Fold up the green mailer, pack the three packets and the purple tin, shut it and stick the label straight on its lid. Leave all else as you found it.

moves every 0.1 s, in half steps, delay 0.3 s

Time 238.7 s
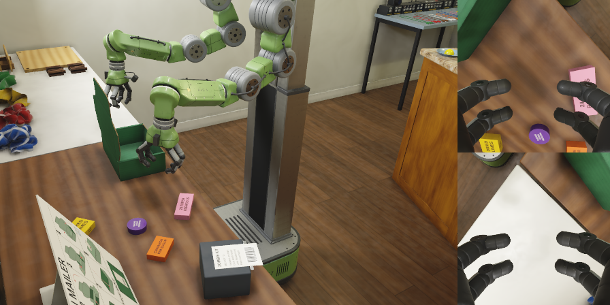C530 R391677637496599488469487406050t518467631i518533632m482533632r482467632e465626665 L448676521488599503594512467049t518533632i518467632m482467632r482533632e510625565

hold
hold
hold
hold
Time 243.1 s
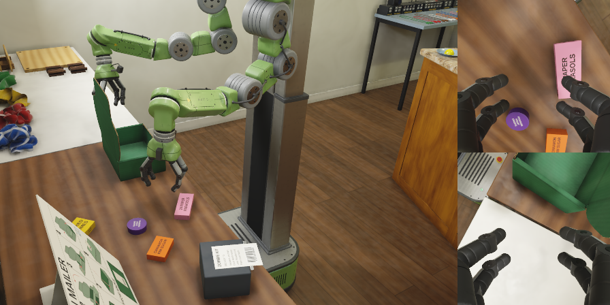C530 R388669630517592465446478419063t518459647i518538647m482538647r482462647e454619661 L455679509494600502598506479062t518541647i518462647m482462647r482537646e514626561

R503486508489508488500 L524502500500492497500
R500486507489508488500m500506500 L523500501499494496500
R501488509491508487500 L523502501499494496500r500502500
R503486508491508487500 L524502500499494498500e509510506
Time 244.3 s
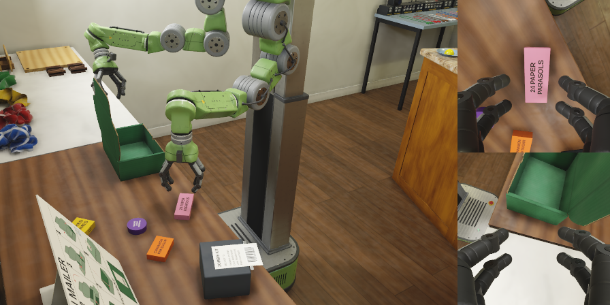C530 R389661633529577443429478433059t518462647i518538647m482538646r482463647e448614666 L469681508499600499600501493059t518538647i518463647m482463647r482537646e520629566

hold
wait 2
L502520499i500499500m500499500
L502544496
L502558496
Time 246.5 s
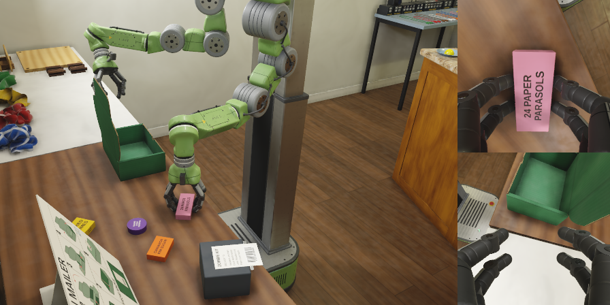C530 R389661633530577443429478433059t518462647i518538647m482538646r482463647e448614666 L470698507500600500600500495042t518528647i518470647m482470647r482529647e521636566

Lt500487496i500518495m500519495r500485495
Lt500487496i500518495m500519495r500484495
Lt500487497i500518496
hold
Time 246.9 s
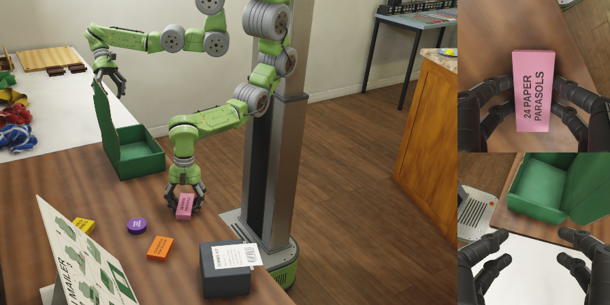C530 R389661633530577443429478433059t518462647i518538647m482538646r482463647e448614665 L470698507500600500600500495040t518527646i518471646m482471646r482527646e521636566

Li500517496
hold
hold
hold
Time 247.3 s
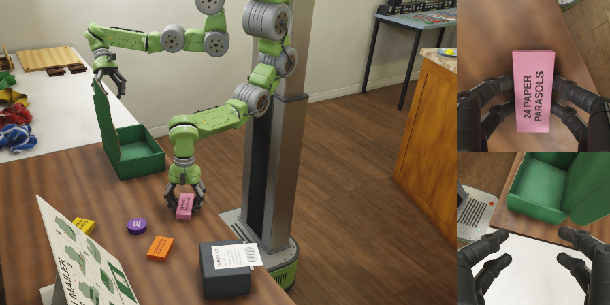C530 R389661633530577443429478433059t518462647i518538647m482538646r482463647e448614666 L470698507500600500600500495039t518527647i518472646m482472646r482527646e521636566

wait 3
L502472499
L498444501
L489424513501498502500
L475418528501494502500
L454436546500490500500
L438462564502486499500e482484503
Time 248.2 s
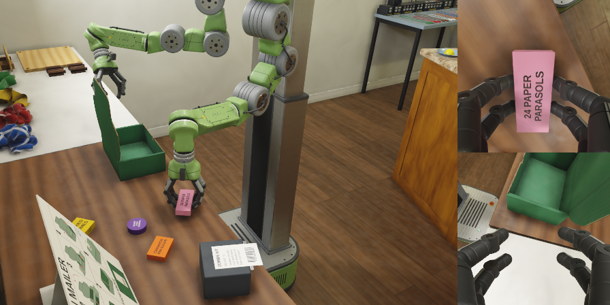C530 R389661633530577443429478433059t518462647i518538647m482538646r482463647e448614665 L470691508500600500600500495039t518527647i518471646m482472646r482527646e520632566

L432476576502484499500e481494504
L433478578500484500500e479498505
L438478582501482502500e480496507
L442480586501482502500e479492508
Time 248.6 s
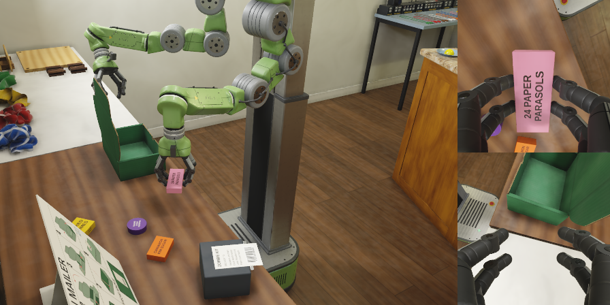C530 R389661633529577443429478433059t518462647i518538647m482538646r482463647e448614665 L459679519500600500600500503039t518527647i518471646m482472646r482527646e518628567

L447484590501484502500e477496509
L448490592501484502500e475496510
L448494592503484500500e474494511
L451496592503484500500e469492512
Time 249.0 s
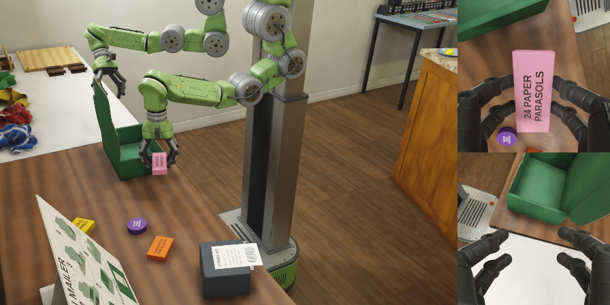C530 R389661633530577443429478433059t518462647i518538647m482538646r482463647e448614665 L447675534500600499599500515039t518527647i518471646m482472646r482527646e515627569

L452500594501484502500
L452500594501482502500
L452498591501482502500
L451498592502484503500
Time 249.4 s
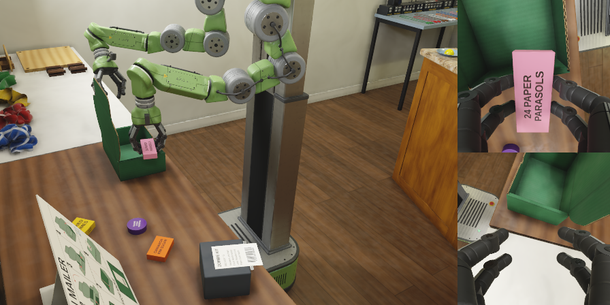C530 R389661633530577443429478433059t518462647i518538647m482538646r482463647e448614665 L434674557501600499596500528039t518526647i518471646m482472646r482527646e507625573

L449506591502484503500
L452518581501484502500
L458550548501490502500
L468580513
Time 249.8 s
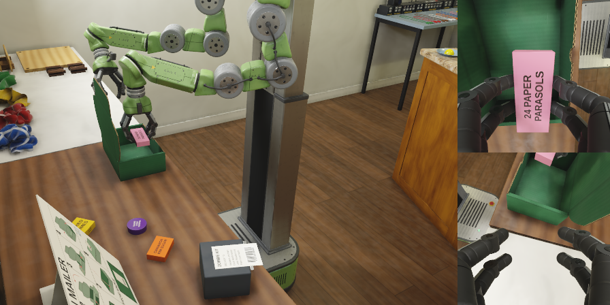C530 R389661633529577443429478433059t518462647i518538647m482538646r482463647e448614665 L423674577500600499592500540039t518526647i518471646m482472646r482527646e498622577

L482584498
L493570493
L499552496
L502536496
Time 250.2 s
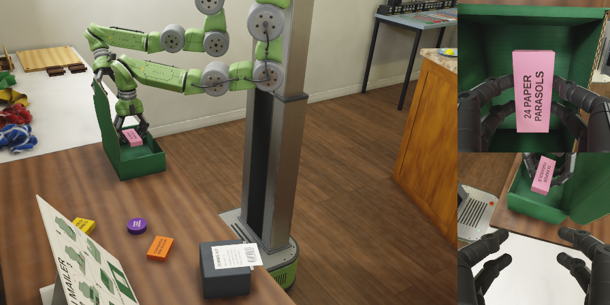C530 R389661633529577443429478433059t518462647i518538647m482538646r482463647e448614665 L414687586501600499589499546039t518526647i518471646m482472646r482527646e491626580

L503518498
L502506499
L502500499m500517496
hold
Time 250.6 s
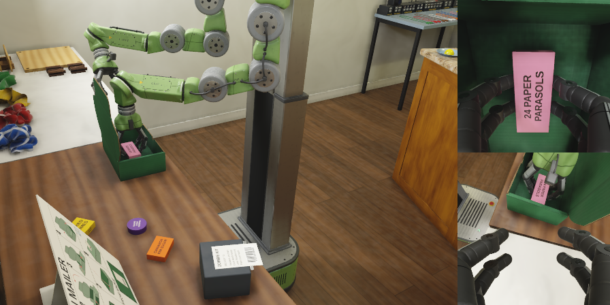C530 R389661633529577443429478433059t518462647i518538647m482538646r482463647e448614666 L414697586500600500589500545039t518526647i518471646m482472646r482527646e491629579

hold
hold
hold
L503498498
hold
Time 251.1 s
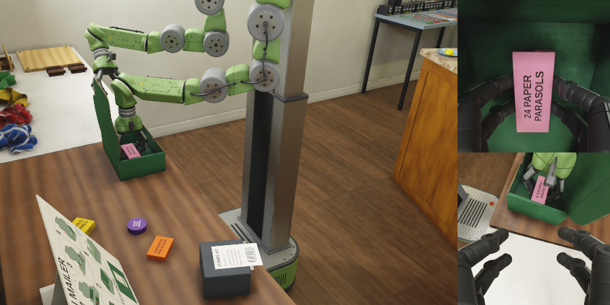C530 R389661633530577443429478433059t518462647i518538647m482538646r482463647e448614665 L413697586500600500589500545039t518526647i518471646m482472646r482527646e491629579

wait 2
Lt500494498i500509498m500509498r500492498
Lt500501500i500501500m500501500r500499500
Li500499500m500499500r500501500
Lt500501500i500498500m500498500r500501500
Lt500501500i500498500m500498500r500502500
Lt500502500i500498500m500498500r500502500
Lt500509500i500492500m500493500r500508500
Lt500508500i500494500m500494500r500507500
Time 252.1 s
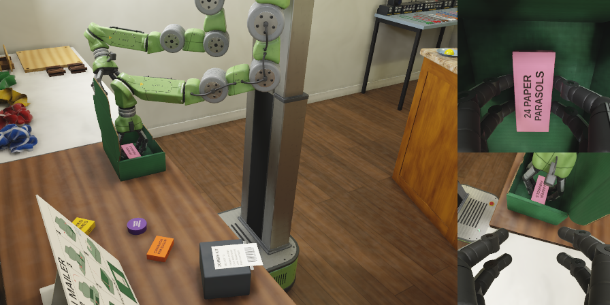C530 R389661633530577443429478433059t518462647i518538647m482538646r482463647e448614665 L414697585500600500589500545044t518529647i518469647m482469647r482529646e491629579

hold
hold
L506474501t500503500i500497500m500496500r500504500
L510432503t500503500i500497500e506484501
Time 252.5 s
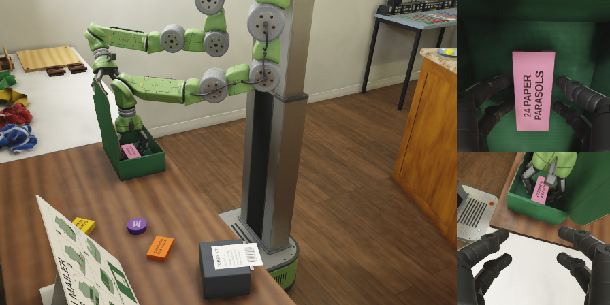C530 R389661633530577443429478433059t518462647i518538647m482538646r482463647e448614665 L414697585500600500589500545058t518537647i518463647m482464647r482536646e491629579

L514404495
L520402480502502499500
L527424456502506499500
L535458425499512498500
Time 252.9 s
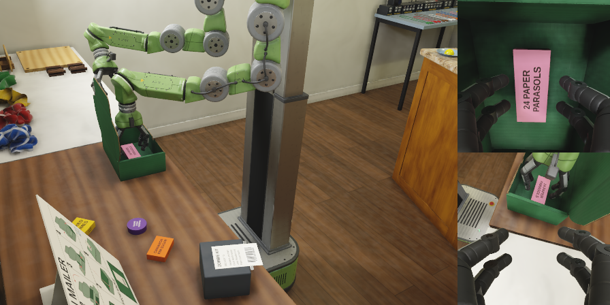C530 R389661633530577443429478433059t518462647i518538647m482538646r482463647e448613666 L414688586499600500589501545063t518540647i518461647m482460647r482539646e493626579

L540482405499516498500
L541494399500516497500
L542498398499516498500
L544498400499516498500e521512475
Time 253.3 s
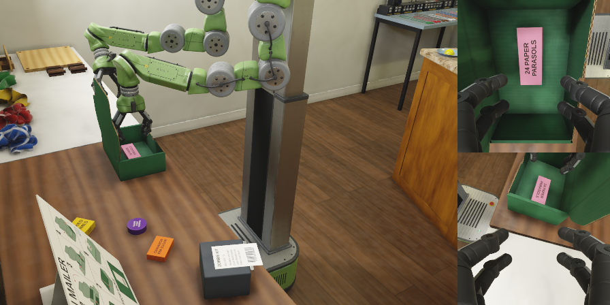C530 R389661633530577443429478433059t518462647i518538647m482538646r482463647e448614665 L421675574499600500592501539064t518540647i518460647m482460647r482540646e499623575

L542498401499514498500e515514477
L540498402499514498500
L541498399499516498500
L541498399498516501500
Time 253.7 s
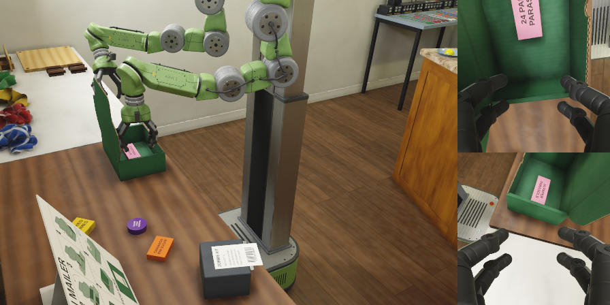C530 R389661633529577443429478433059t518462647i518538647m482538646r482463647e448614666 L429674552499600501596500528064t518540647i518460647m482460647r482540646e504625569

L542498401498516501500
L542498401499516498500
L539500400499514498500
L536504400497514500500
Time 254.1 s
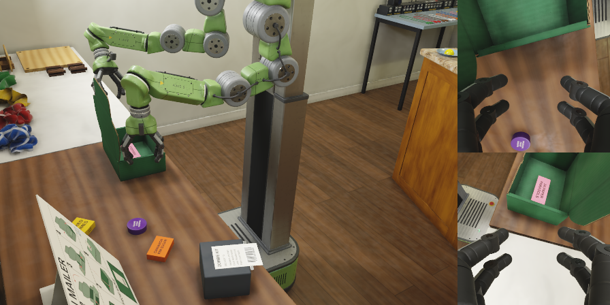C530 R389661633530577443429478433059t518462647i518538647m482538646r482463647e448614666 L437674531499600501599501517064t518540647i518460647m482460647r482540646e506626563

L534508399497516500500
L529512400497516500500
L528514399498516501500
L528514399498514501500
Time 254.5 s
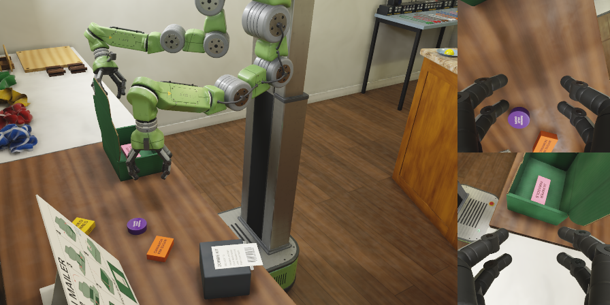C530 R389661633529577443429478433059t518462647i518538647m482538646r482463647e448614666 L446675509500600501600500505064t518540647i518460647m482460647r482540646e504627555

L528514399497514500500
L527512397497516500500
L526510402498516501500
L523508412497514502500
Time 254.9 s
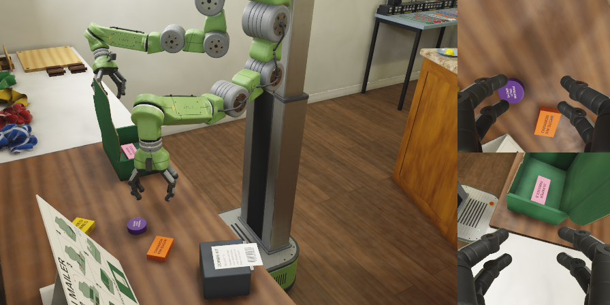C530 R389661633529577443429478433059t518462647i518538647m482538646r482463647e448614666 L452678487500600501600500493064t518540647i518460647m482460647r482540646e501626542

L521506426496510501500
L515502442496508501500
L509500464498506501500
L504498485
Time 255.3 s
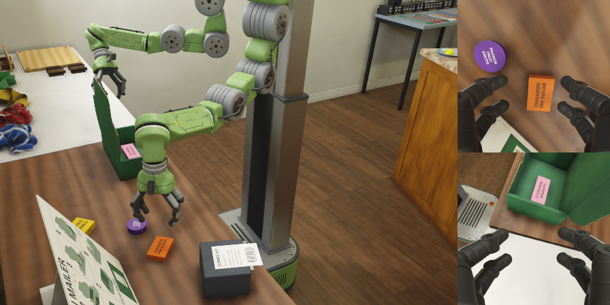C530 R389661633529577443429478433059t518462647i518538647m482538646r482463647e448614666 L457680466500600501598500482064t518540647i518460647m482460647r482540646e499623529

hold
hold
hold
hold
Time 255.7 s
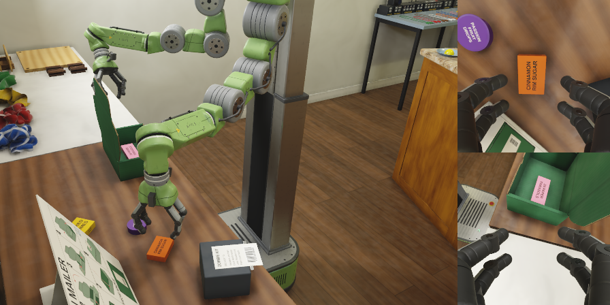C530 R389661633529577443429478433059t518462647i518538647m482538646r482463647e448614666 L458681459500600501598500479064t518540647i518460647m482460647r482540646e499621525

hold
L498498504
hold
hold
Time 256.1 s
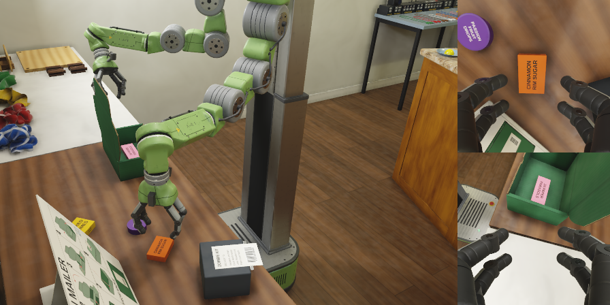C530 R389661633529577443429478433059t518462647i518538647m482538646r482463647e448614666 L458681459500600501598500479064t518540647i518460647m482460647r482540646e499621525

hold
L502520503
L504544505
L504560505
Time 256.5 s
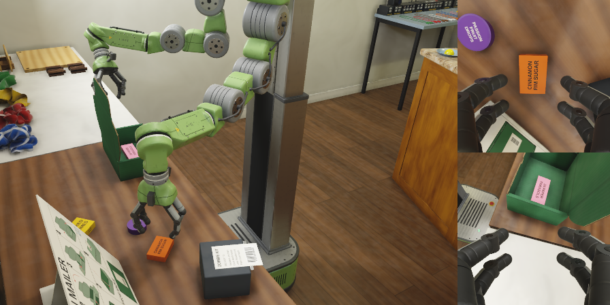C530 R389661633529577443429478433059t518462647i518538647m482538646r482463647e448614666 L458681460500600500598500479064t518540647i518460647m482460647r482540646e498621525

L501562502
L501554502
L502540503
L502520503
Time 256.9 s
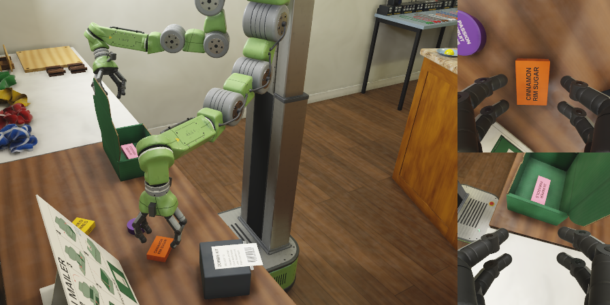C530 R389661633529577443429478433059t518462647i518538647m482538646r482463647e448614666 L458693460500600501598500479064t518540647i518460647m482460647r482540646e498625525

hold
L501498502
Lt500497500i500503500m500503500r500497500
Lt500495500i500505500m500505500r500495500
